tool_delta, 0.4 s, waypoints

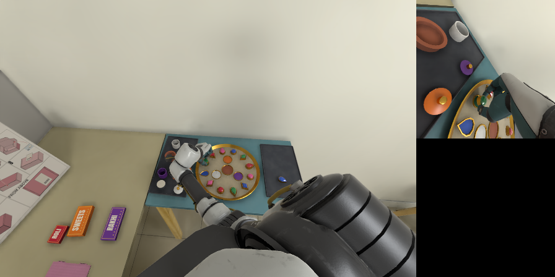R -13 736 480, 35 94 -3, 7 1 100, 12, tips 15 28 124, 16 64 125, 6 45 63, -10 42 56, -22 42 51. Base. Head -36 50. Camera 1547, 0 77 64, 100 0 0

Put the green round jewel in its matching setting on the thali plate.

R503500508500500500488t501511497i502489496m500500500r500500500l501499501 B500501500 E502500
